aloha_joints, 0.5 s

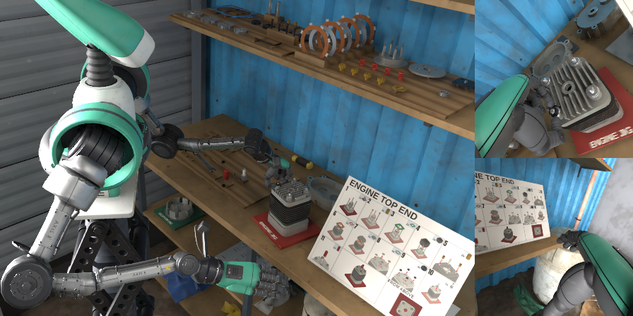R joints -42 36 9 129 -3 -25 67, 383 -293 165, 51 29 -81, 84 -38 39, 96, tips 15 -21 118, 21 115 119, 4 116 120, -12 116 116, -28 111 97. L joints 24 13 -32 98 -8 -92 55, 512 131 163, -1 1 -100, -90 -44 0, 9, tips 18 -30 107, 18 -64 108, 7 -44 74, -10 -40 66, -21 -39 60. Torso joints 445. Base. Camera 184 -1098 1038, 13 84 -52, 99 -12 5
[0.417, 0.226, -0.562, 1.712, -0.134, -1.598, 0.955, 0.10, 0.018, -0.030, 0.107, 0.018, -0.064, 0.108, 0.007, -0.044, 0.074, -0.010, -0.040, 0.066, -0.021, -0.039, 0.060, -0.725, 0.624, 0.156, 2.255, -0.046, -0.443, 1.176, 1.00, 0.015, -0.021, 0.118, 0.021, 0.115, 0.119, 0.004, 0.116, 0.120, -0.012, 0.116, 0.116, -0.028, 0.111, 0.097, 0.445, 0.000, 0.000, 0.000]

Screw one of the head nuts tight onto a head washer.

[0.428, 0.216, -0.565, 1.705, -0.141, -1.613, 0.958, 0.06, 0.018, -0.033, 0.106, 0.018, -0.062, 0.107, 0.007, -0.044, 0.074, -0.010, -0.041, 0.065, -0.021, -0.039, 0.059, -0.725, 0.625, 0.156, 2.254, -0.045, -0.442, 1.176, 1.00, 0.015, -0.021, 0.118, 0.021, 0.115, 0.119, 0.004, 0.116, 0.120, -0.012, 0.115, 0.117, -0.028, 0.113, 0.096, 0.445, 0.000, 0.000, 0.000]
